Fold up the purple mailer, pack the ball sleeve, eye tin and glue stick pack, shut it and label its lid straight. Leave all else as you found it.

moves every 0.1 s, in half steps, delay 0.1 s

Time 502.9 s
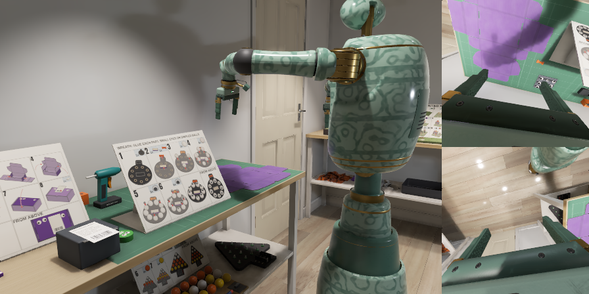C511 R650564718500600501439500421110e708471697 L505540631492598517438509422110e523486550

hold
hold
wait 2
R502500500500502502500
R504500502498506502500
R506502504498510504500e512510496
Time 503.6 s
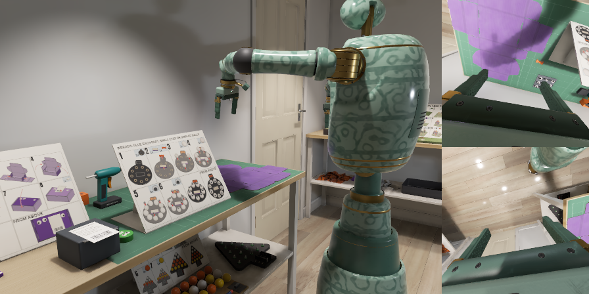C511 R650565718499600500438500422110e708471696 L505540631492598517439509421110e523486550

R506504504498512506500e520520494
R504506504496514506500e524526495
R504508504494516508500e524534495
R500512500494518510500e522538495
R494516498492518510500e522544495
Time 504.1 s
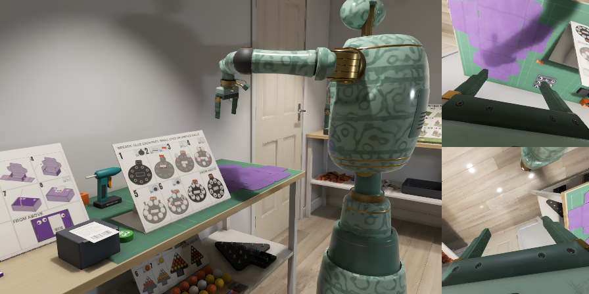C511 R651566719492600497428492431110e713476695 L505540631492598517439509421110e523486550

R486518494490518512500e516546496
R476522489488518512500e512554498
R466524485486516514500e504558502
R454522481484512514500
R443522477484510514500e484566508
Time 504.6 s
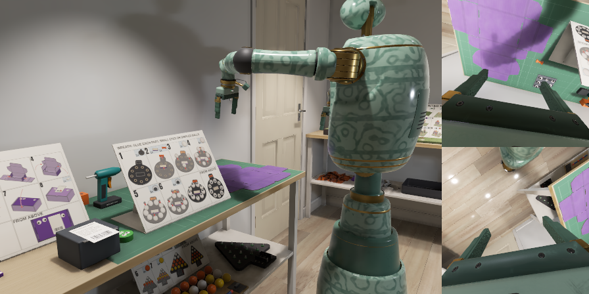C511 R645572717480597487420476445110e717490694 L505540631492598517439509421110e523486550

R429518474484506514500e474560511
R415512470484502512500e458556517 L500500500
R407504466484498510500e445550521
R397498460486494510500e433542522
R387494453486490510500e419534524
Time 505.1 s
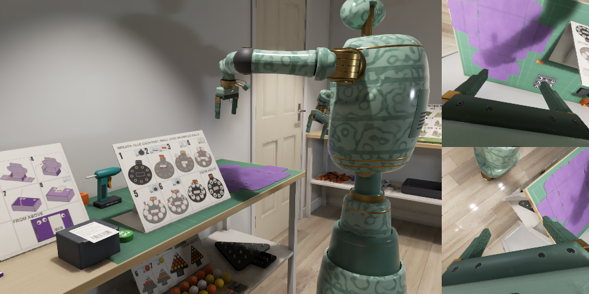C511 R623576708470591473422460452110e708506698 L505540631492598517439509421110e523486550

R377490441486488510500e405524526
R372486431488486508500e393512523
R374478429492484506500e386496519
R382470433498482504500e382476515
R393466441504482500500e382460509
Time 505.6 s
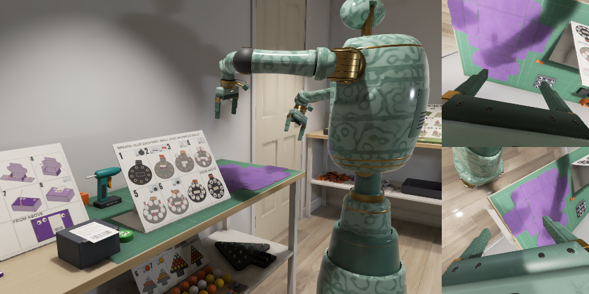C511 R590572691469586459432450447110e681511705 L505540631492598517439509421110e523486550

R407462452510482496500e388444501
R419460466516484496500e396436492
R431458478520488496500e410428486
R440454489524492495500e417418478
R448454501526494495500e427416472
